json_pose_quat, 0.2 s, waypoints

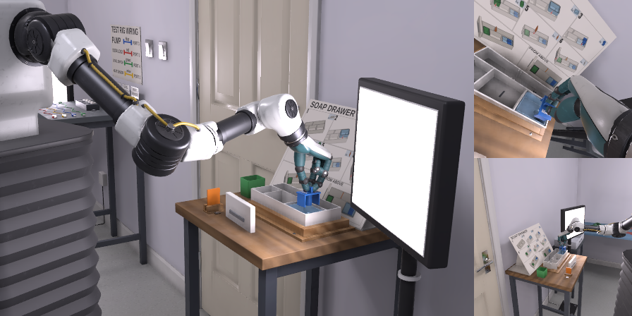R 464 -535 115, 0 0 -100, 94 -34 0, 1, tips 15 38 124, 23 53 126, 7 54 125, -10 43 56, -22 42 50. Base. Camera -758 -1321 543, 75 62 -24, 64 -77 0
{"arm": {"position": [0.464, -0.535, 0.115], "rotation": [0.000, 0.818, 0.575, -0.002], "gripper": 0.001, "thumb": [0.015, 0.038, 0.124], "index": [0.023, 0.053, 0.126], "middle": [0.007, 0.054, 0.125], "ring": [-0.010, 0.043, 0.056], "little": [-0.022, 0.042, 0.050]}, "base": [0.000, 0.000, 0.000]}

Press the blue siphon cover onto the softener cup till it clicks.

{"arm": {"position": [0.463, -0.535, 0.112], "rotation": [0.006, 0.825, 0.566, 0.009], "gripper": 0.000, "thumb": [0.019, 0.060, 0.115], "index": [0.021, 0.041, 0.121], "middle": [0.005, 0.044, 0.120], "ring": [-0.010, 0.042, 0.056], "little": [-0.021, 0.041, 0.051]}}
